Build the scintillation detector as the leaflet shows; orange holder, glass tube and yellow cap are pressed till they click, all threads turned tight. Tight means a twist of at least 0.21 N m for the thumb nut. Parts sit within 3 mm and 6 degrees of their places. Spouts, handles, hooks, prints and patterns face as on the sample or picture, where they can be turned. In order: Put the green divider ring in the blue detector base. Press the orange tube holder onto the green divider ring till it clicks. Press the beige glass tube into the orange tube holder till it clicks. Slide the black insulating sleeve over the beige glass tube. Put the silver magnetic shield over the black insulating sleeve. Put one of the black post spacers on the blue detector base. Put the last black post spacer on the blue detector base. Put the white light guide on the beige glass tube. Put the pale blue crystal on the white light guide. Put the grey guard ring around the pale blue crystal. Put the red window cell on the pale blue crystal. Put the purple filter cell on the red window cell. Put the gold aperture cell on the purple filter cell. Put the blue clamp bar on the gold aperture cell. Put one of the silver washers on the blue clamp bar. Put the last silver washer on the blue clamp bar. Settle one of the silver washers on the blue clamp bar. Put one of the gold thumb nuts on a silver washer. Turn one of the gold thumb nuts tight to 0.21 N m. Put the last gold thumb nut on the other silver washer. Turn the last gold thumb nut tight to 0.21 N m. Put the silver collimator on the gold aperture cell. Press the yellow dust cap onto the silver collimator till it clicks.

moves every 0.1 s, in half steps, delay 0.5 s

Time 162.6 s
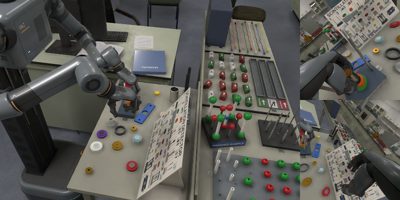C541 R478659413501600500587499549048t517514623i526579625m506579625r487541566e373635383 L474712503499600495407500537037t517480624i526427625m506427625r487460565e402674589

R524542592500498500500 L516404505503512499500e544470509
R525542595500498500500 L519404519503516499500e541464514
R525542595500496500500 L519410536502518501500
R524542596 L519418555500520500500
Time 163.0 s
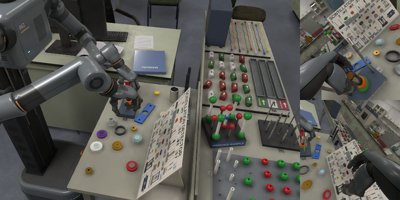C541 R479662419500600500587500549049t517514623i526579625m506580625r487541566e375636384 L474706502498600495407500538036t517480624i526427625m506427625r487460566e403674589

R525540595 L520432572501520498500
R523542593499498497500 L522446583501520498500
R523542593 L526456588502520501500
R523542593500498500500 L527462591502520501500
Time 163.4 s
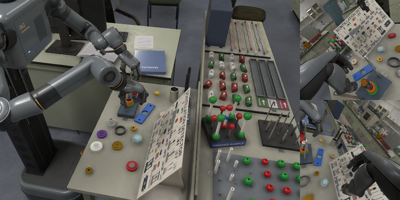C541 R485671438500600500586500551049t517514623i526579625m506580625r487541566e383642390 L478686505499600497412500547036t517479624i526427625m506427625r487460566e411668591

R525542595500496500500 L527466591501520498500
R525542595 L526468593501520498500
R523542593 L525470590501518498500
R523542593501498498500 L524472585503518499500
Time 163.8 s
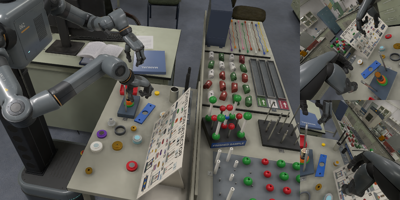C541 R489679456500600500585500552049t517514623i526579625m506580625r487541566e393648399 L482673518499600498419501558036t517479624i526427625m506427625r487460566e412660601

R523542593 L518478569503514499500
R524542592500498500500 L513482549500510500500
R524542592500498500500 L507492526500506500500
R522542591501498498500
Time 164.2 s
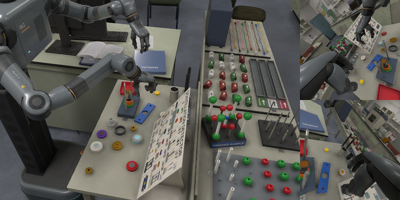C541 R495689479500600500584500554049t517514623i526579625m506580625r487541567e402653412 L488665540500600499430501571036t517479624i526427625m506427625r487460566e409652611

R520536580501498498500
R516528560
R510514533
hold
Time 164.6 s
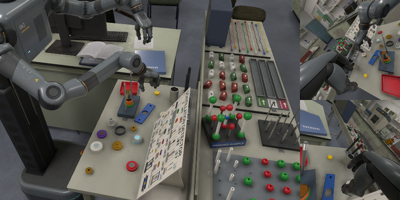C541 R501698499499600499583501555049t517514623i526579625m506580625r487541567e410655428 L492661554500600499437501577036t517479624i526427625m506427625r487460566e407648615

hold
R499500497
R498500499500498500500 B501500500
B507500500
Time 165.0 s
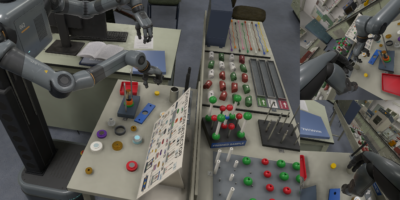C541 R505705515500600499583501556049t517514623i526579625m506580625r487541567e415654444 L492661554500600500437501578036t517479624i526427625m506427625r487460566e407647615

B519500500
B533500498
B545499492
R512508496 B553499490
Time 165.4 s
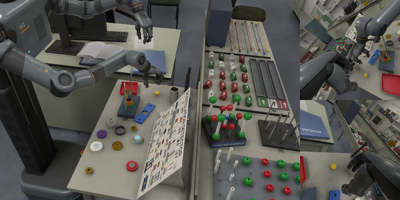C541 R505705515500600500583500556049t517514623i526579625m506580625r487541567e415654445 L492661554500600500437500578036t517479624i526427625m506427625r487460566e407647615

B557498491
B558498493
B554498494
B547498497
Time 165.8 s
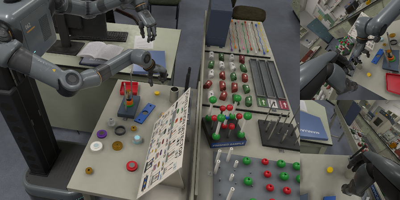C541 R513705517501600499581500559049t517514623i526579625m506580625r487541567e424654445 L500660555501600499436501577036t517479624i526427625m506427625r487460566e412648615

B537498498
B525498500
B511498501
hold
